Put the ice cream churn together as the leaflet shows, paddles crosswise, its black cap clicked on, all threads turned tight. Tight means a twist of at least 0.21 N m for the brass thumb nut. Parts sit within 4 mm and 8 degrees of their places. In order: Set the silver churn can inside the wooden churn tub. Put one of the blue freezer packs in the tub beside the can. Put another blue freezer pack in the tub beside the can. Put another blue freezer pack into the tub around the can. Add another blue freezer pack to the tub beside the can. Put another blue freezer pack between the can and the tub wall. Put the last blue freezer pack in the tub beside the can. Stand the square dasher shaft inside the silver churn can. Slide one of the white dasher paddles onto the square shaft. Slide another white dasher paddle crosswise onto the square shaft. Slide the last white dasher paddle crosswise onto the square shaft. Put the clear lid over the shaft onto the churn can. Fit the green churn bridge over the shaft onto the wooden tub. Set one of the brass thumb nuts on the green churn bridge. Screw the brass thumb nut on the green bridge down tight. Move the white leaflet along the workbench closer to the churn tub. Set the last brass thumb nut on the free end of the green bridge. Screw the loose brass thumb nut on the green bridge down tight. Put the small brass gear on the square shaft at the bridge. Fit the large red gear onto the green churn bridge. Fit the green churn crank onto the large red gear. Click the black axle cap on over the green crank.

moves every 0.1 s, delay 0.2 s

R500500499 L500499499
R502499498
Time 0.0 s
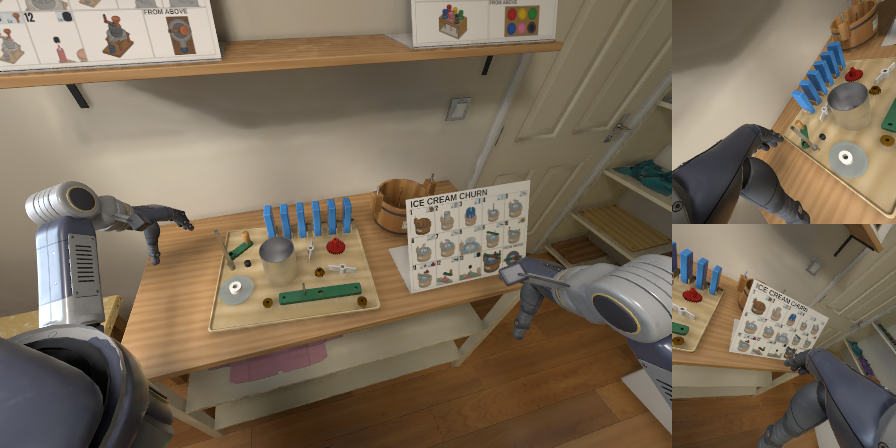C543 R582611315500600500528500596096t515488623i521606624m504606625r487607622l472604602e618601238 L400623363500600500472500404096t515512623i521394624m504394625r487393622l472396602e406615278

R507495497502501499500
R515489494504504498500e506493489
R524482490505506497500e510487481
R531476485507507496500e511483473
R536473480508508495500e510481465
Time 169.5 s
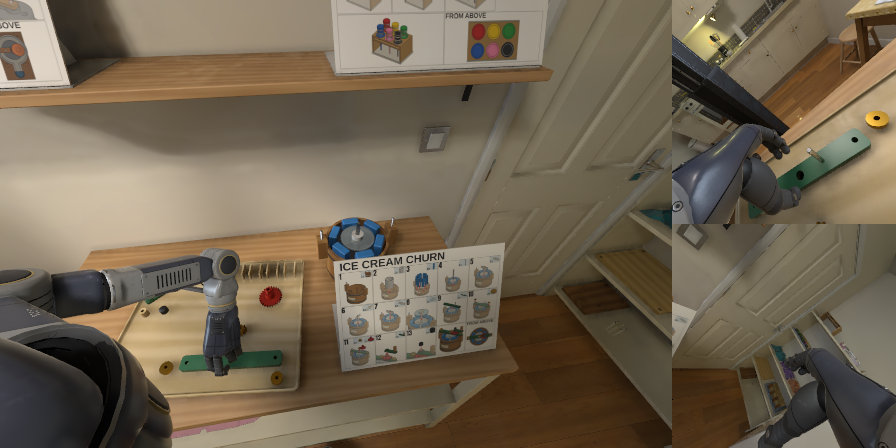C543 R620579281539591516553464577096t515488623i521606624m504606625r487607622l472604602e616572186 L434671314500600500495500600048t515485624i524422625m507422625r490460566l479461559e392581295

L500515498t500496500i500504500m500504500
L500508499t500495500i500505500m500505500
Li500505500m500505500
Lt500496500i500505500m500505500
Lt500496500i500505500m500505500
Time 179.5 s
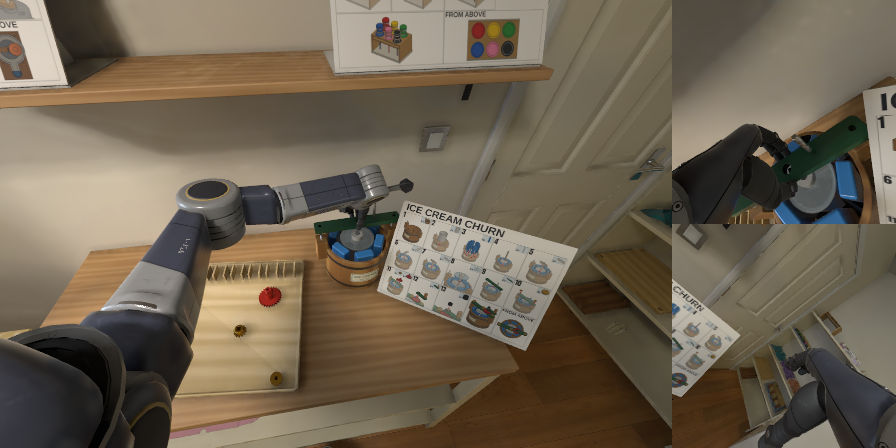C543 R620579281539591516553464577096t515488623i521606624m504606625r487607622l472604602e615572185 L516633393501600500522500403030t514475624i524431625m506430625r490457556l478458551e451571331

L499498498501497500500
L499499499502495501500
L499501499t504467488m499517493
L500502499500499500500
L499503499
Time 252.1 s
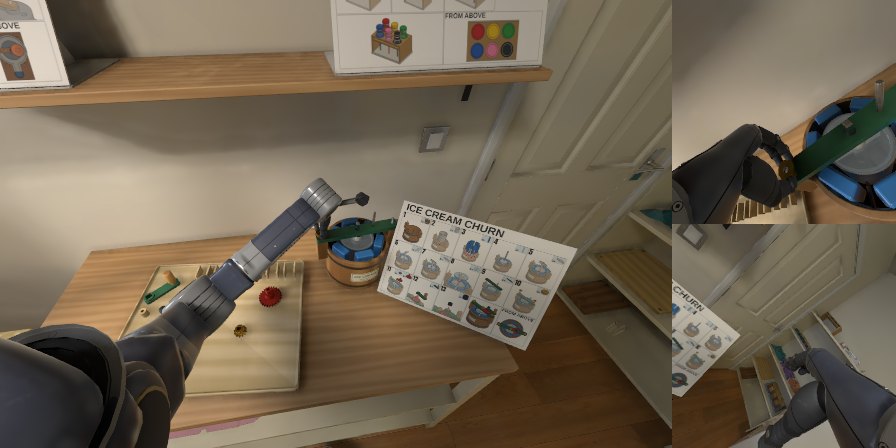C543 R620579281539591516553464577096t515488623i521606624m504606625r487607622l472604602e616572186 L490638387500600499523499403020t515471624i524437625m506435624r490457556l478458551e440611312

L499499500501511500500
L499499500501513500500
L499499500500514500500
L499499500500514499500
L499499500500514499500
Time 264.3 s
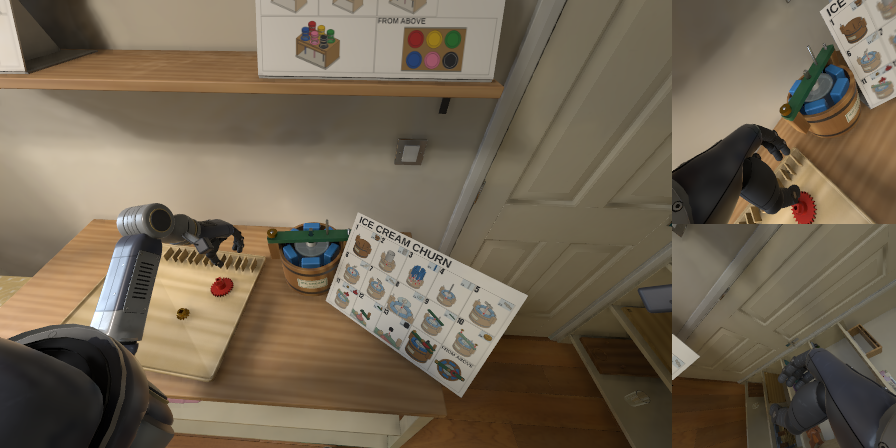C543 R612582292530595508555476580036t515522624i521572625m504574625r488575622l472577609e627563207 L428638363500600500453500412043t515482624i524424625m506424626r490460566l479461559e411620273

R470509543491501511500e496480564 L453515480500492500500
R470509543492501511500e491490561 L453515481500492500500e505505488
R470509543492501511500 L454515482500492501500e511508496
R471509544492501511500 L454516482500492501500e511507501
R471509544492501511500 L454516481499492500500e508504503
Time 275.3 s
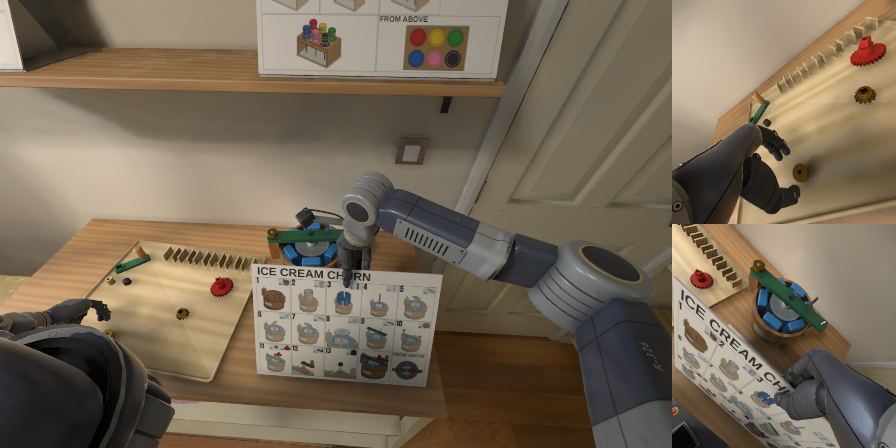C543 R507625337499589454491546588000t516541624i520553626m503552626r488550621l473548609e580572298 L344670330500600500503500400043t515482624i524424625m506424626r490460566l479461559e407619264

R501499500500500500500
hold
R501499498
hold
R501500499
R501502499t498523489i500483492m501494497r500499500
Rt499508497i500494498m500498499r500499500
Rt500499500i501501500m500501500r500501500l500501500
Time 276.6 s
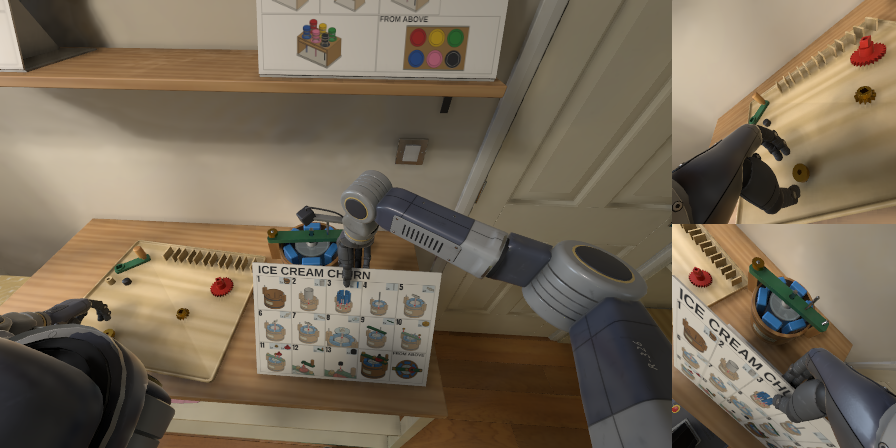C543 R507626338499588453491547588002t516537624i520556626m503554625r488553621l473551608e578573298 L344670330500600500503500400043t515482624i524424625m506424626r490460566l479461559e407619264

R500484506t500485500i501515500l500517501
R501474512t500492500r500511501l500510500e491483505
R502466516m501502500l500507500e490479505
R505462515501501500500e492477504
R511463510502502500500
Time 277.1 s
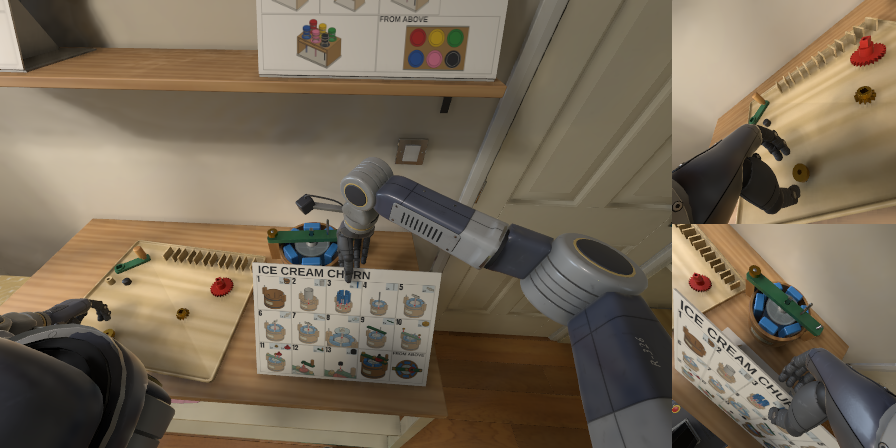C543 R507620342499588453491547588039t515520625i520574626m503574625r488571621l472572610e576569299 L344671330500600500503500400043t515482624i524424625m506424626r490460566l479461559e407619264

R525469496506503499500
R538477482508505498500
R545484474509506497500e548493479
R546488470510507497500e547493475
R545489469509507497500e544496472
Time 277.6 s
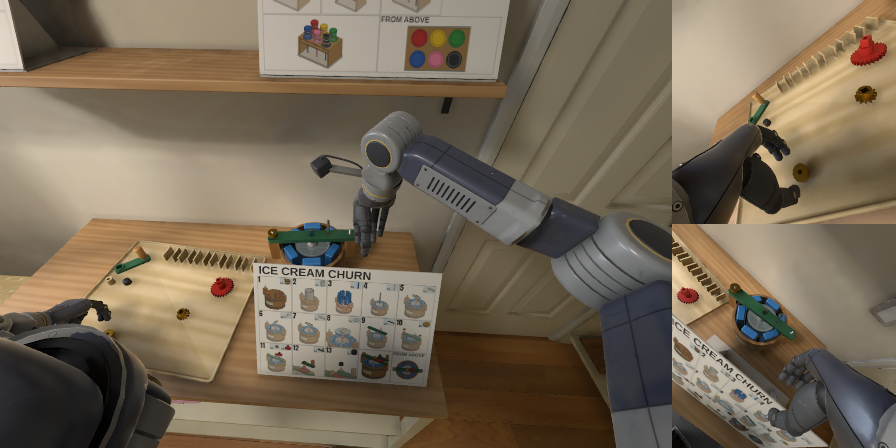C543 R518603343498592460497540592040t515519625i521575626m504574625r488574622l473577610e585560296 L344671330500600500503500400043t515482624i524424625m506424626r490460566l479461559e408619264

R543489470509507496500e538495471
R543489470509507496500e535494468
R544490470508507495500e534495465
R545490470508507495500e531494462
R545490470509507495500
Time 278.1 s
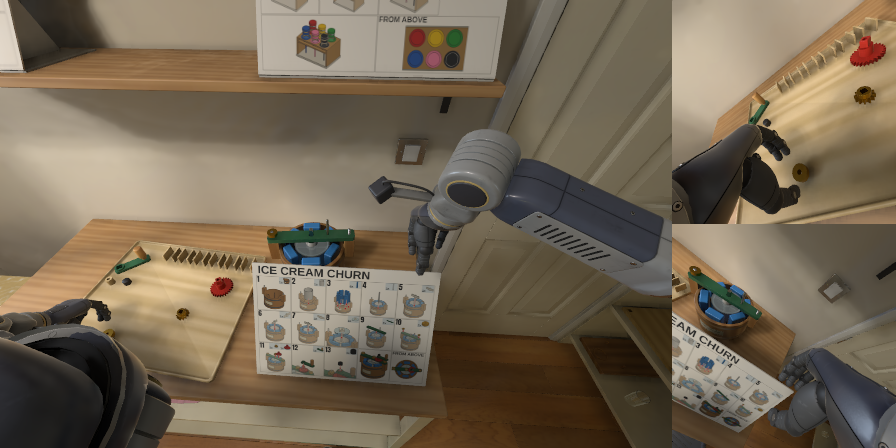C543 R542596328500598478512522597040t515519625i521575626m504574625r488574622l473577610e609557280 L344671330500600500503500400043t515482624i524424625m506424626r490460566l479461559e407619264

R544490470508508495500
R543490470508508495500
R543490471508507494500e520498449
R544490470507508493500
R544490470507508493500
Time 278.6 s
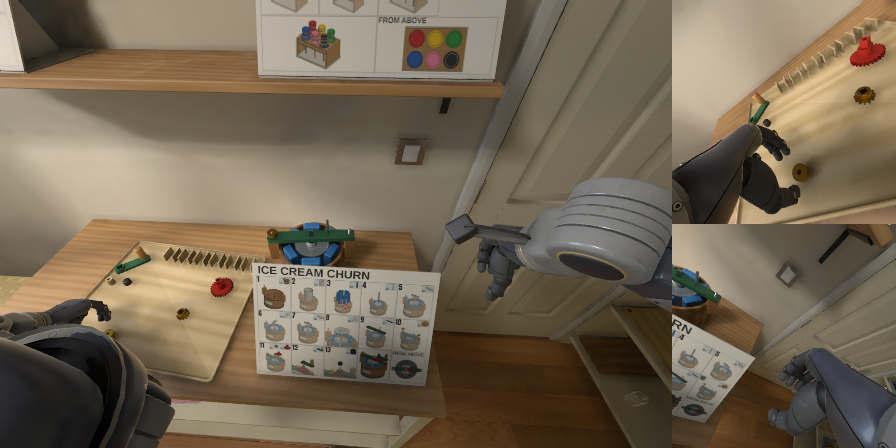C543 R566591313508600495527503596040t515519625i521575626m504574625r488574622l473577610e624557256 L344671331500600500503500400043t515482624i524424625m506424626r490460566l479461559e406619265

R543490471508508494500
R543490471508508493500e502511438
R544491471507508493500e495513436
R543491470506509493500 Le499500498
R543490471506509493500
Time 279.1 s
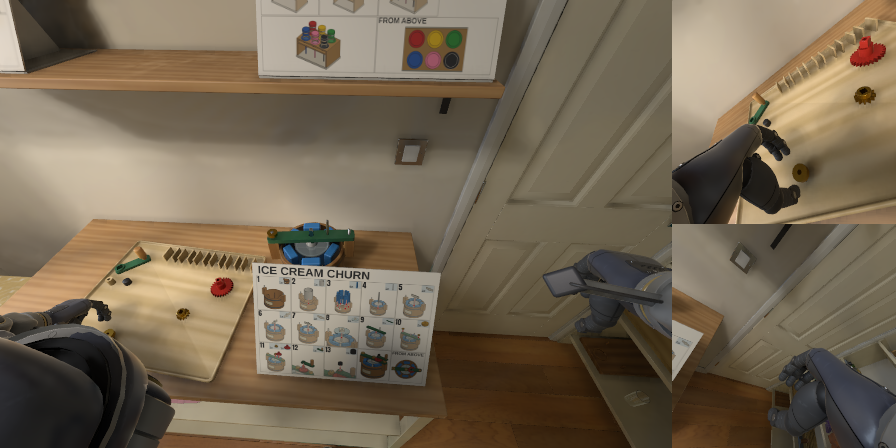C543 R591586298521598508540484590040t515519625i521575626m504574625r488574622l473577610e630560223 L344671331500600500503500400043t515482624i524424625m506424626r490460566l479461559e406619265

R541491473507508492500
R537492475506508493500e479539465
R528493481504506495500e484539485
R519497488502504496500e490532496
R510499494501502498500e495517500
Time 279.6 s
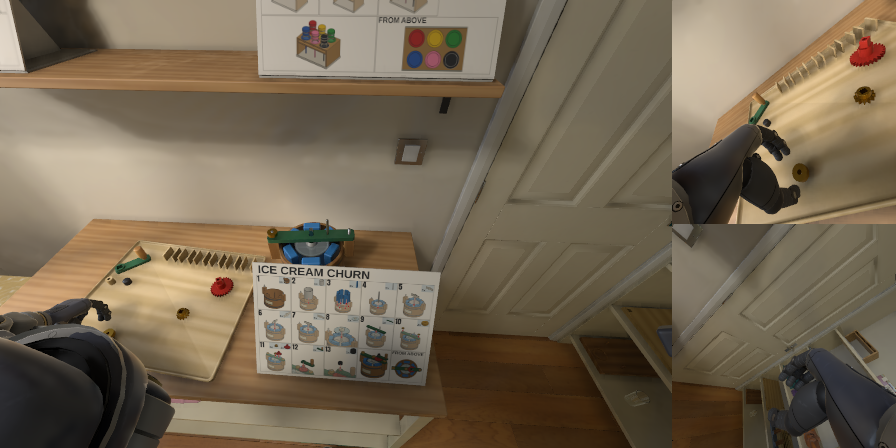C543 R614580284535592515551467580040t515519625i521575626m504574625r488574622l473577610e621575194 L344671331500600500503500400043t515482624i524424625m506424626r490460566l479461559e406619265

hold
hold
hold
R500500498
L500500499
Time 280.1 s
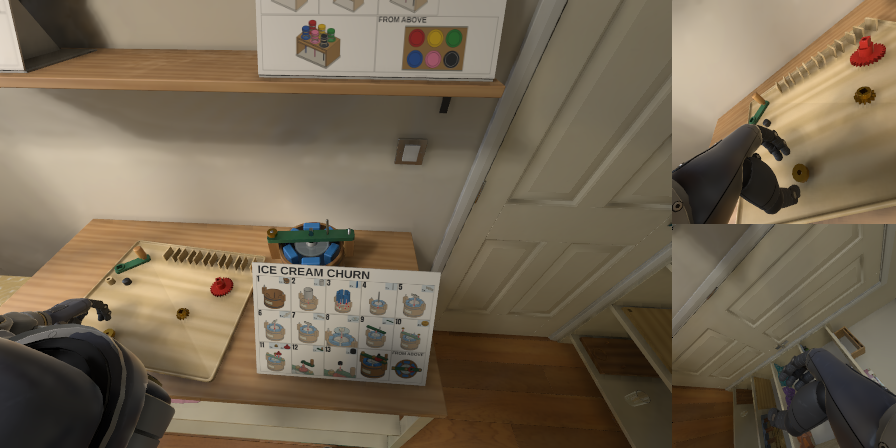C543 R619579280539591516552464577040t515519625i521575626m504574625r488574622l473577610e618584193 L344670331500600500503500400043t515482624i524424625m506424626r490460566l479461559e406619264

L501505500
L502511501500499500500
L503516500
L502517500
L501515500
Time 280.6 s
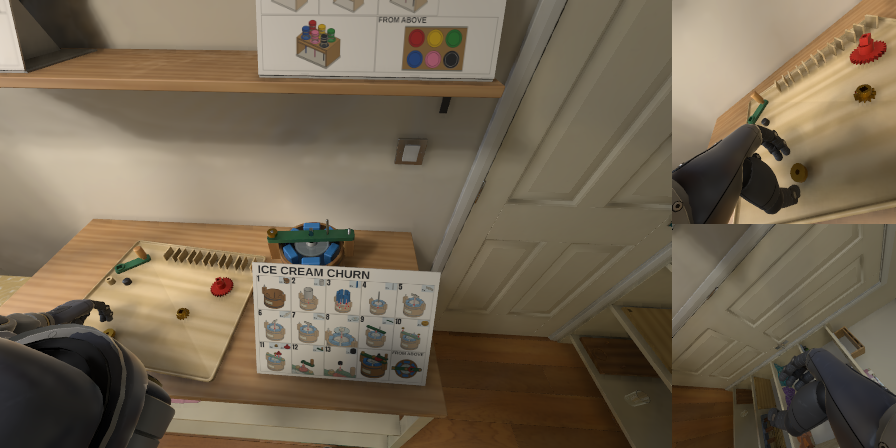C543 R619579280539591516552464577040t515519625i521575626m504574625r488574622l473577610e618584193 L344673331500600500504500400043t515482624i524424625m506424626r490460566l479461559e407619265

L500512499t500496500i500504500m500505500
L500507499t500495500i500505500
Lt500495500m500506500
Lt500496500i500504500m500506500
Lt500496500i500504500m500506500
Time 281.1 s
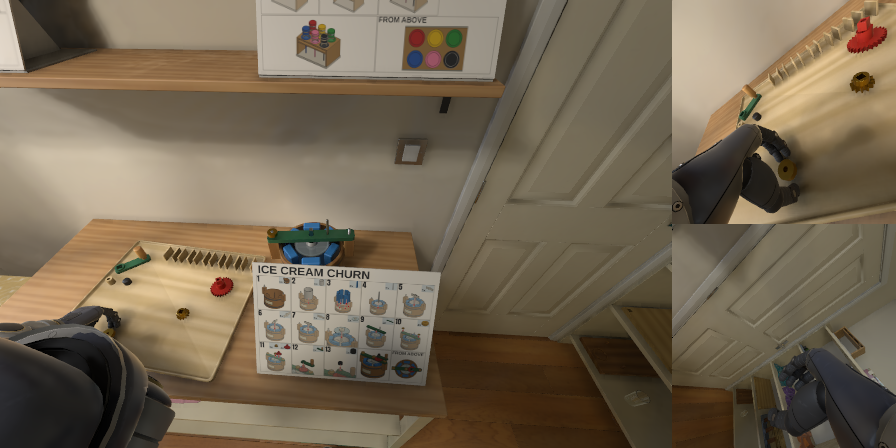C543 R619579280539591516552464577040t515519625i521575626m504574625r488574622l473577610e618584193 L345681331500600500504500400037t515479624i524427625m506428626r490460566l479461559e407619266

Li500504500m500506500
Lt500496500i500504500m500506500
Lt500501500i500504500m500501499
Li500504500m500500499
Li500505500
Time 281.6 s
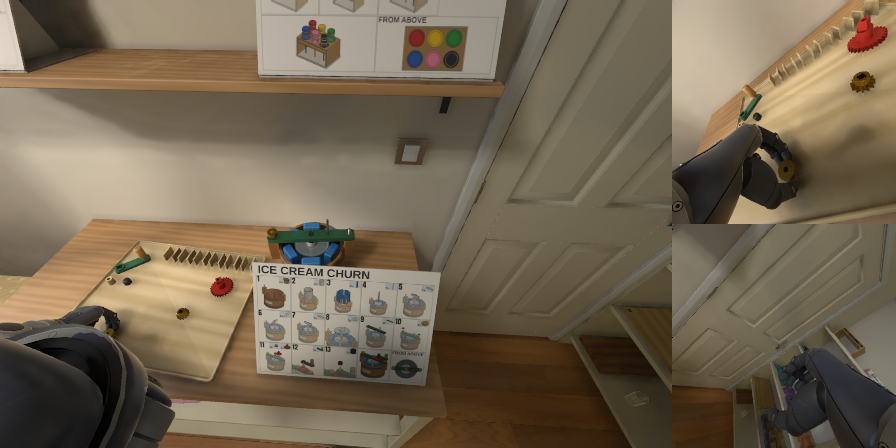C543 R619579280539591516552464577040t515519625i521575626m504574625r488574622l473577610e618584193 L345680332500600500504500400026t515475624i524433625m506435626r490460566l479461559e407619266

Li500505500
Lt500495499i500501499m500502499
Lt501490498i499501499m500504499r500500498l500500498
Lt501491498m500503499r500500497
Li499503499r500500497l500500497
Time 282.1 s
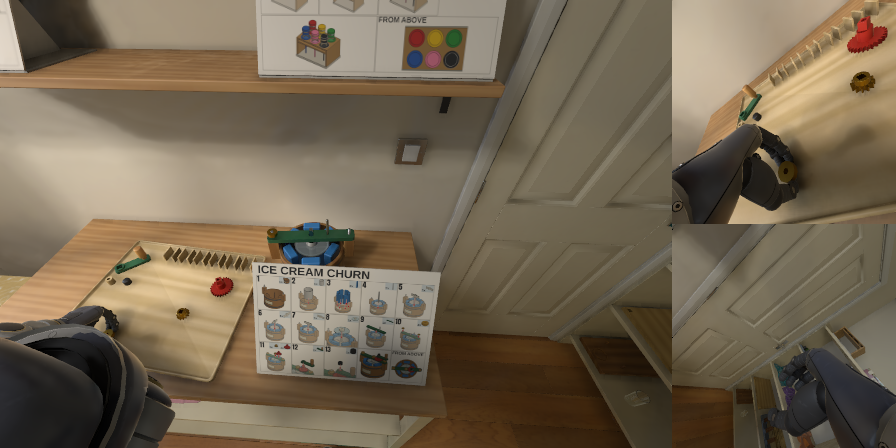C543 R619579280539591516552464577040t515519625i521575626m504574625r488574622l473577610e618584193 L345681332500600500504500400024t515476624i524438625m506436625r490460566l479461559e407619266

Lt500492499i500504499m500504499r500500497
L499500500t500491499i500505499m500505499r500500497l501499498
Lt500491498m500505498r500500497l501499498
Lt500490498m500505498r500500497l501499498
Li499504499l500500498
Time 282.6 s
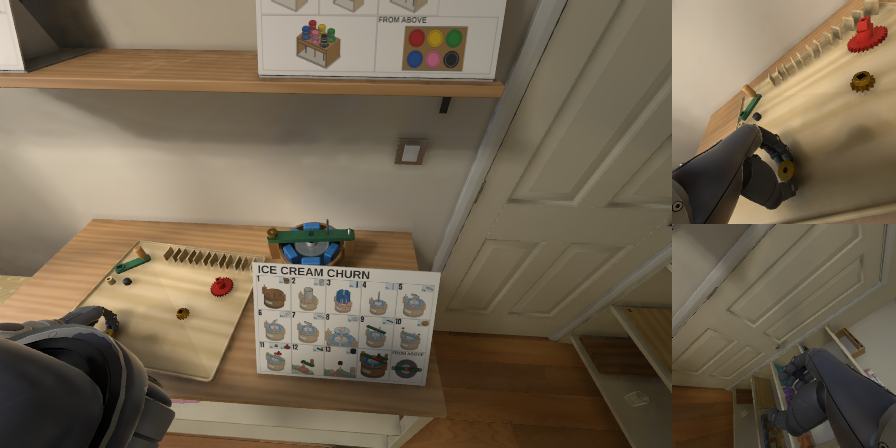C543 R619579280539591516552464577040t515519625i521575626m504574625r488574622l473577610e618584193 L344681332500600500504500400022t515474624i524437625m506436625r490460562l479460556e407619266

Lr500499497l500500498
L500495499
L500487499l500499498
L505476501
L513466503r499499499
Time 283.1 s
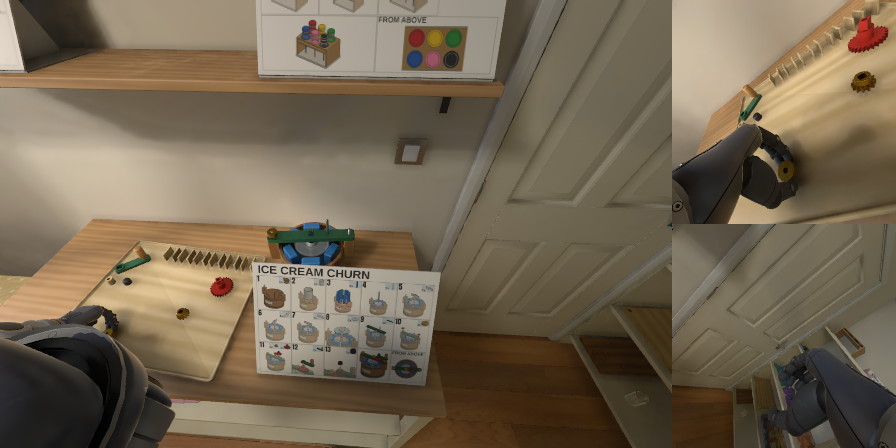C543 R619579280539591516552464577040t515519625i521575626m504574625r488574622l473577610e618584193 L344680332500600500504500400022t515474624i524438625m506436625r490459558l479460553e407619266

L524464507
L538470513t501489497i499505498m499506498r500499499e522514500
L546477516t501487497r500499499e526516502
L549482517t501486496i499506498m500507497
L549484517
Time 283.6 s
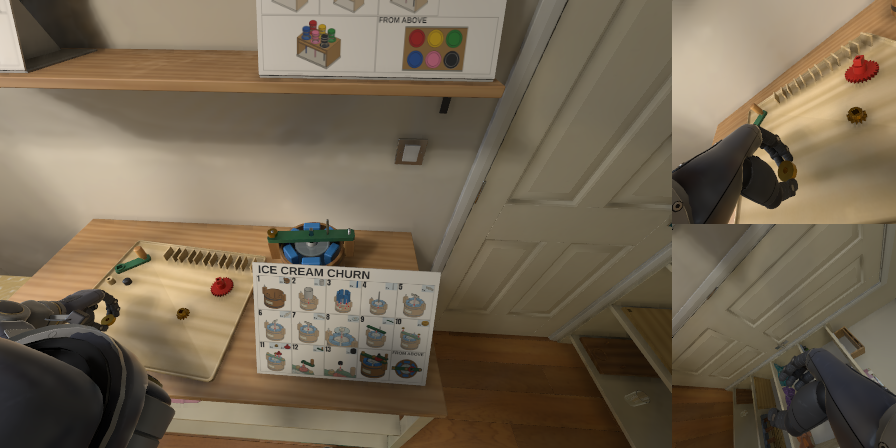C543 R619579280539591516552464577040t515519625i521575626m504574625r488574622l473577610e618584193 L355664336500600500504500400022t515474624i524438625m506436625r490458556l478459551e414624264

L548484517
L549484517
L549484517
L549484517
L549484517
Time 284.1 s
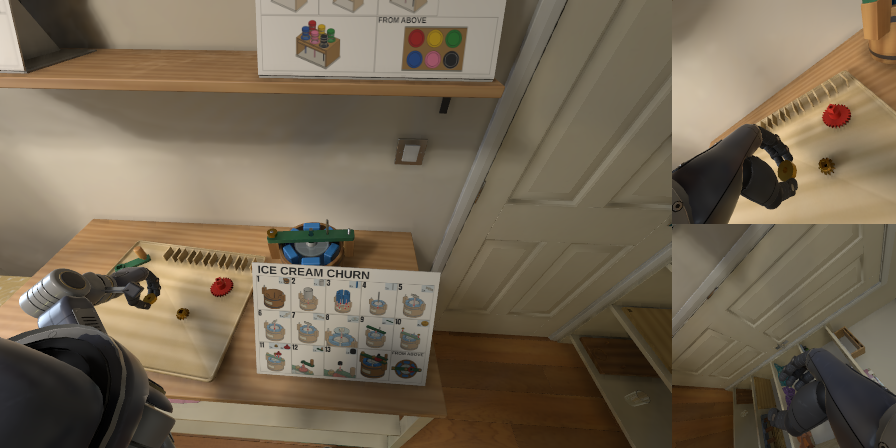C543 R619579280539591516552464577040t515519625i521575626m504574625r488574622l473577610e617584193 L382655345499600500505500400021t515473624i524438625m507436625r490457556l478459551e426631264

L548485516500501500500
L548485516
L549484517
L549483517e497497511
L548484517
